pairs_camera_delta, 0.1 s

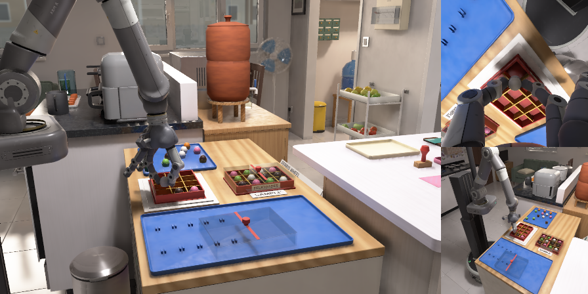R -174 97 1273, 8 96 26, -86 -6 50, 27, tips 0 -26 177, 30 125 157, 0 25 177, -30 125 157. Base. Camera 535, -1 -96 -29

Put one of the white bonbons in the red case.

position x=-1 y=+3 z=-7 rotation rx=-0.3 ry=+0.0 rz=+0.1 grip=-15 thumb thumb_x=+0 thumb_y=+3 thumb_z=-2 index index_x=+0 index_y=+0 index_z=-1 middle middle_x=+0 middle_y=-5 middle_z=-1 ring ring_x=+0 ring_y=+0 ring_z=-1
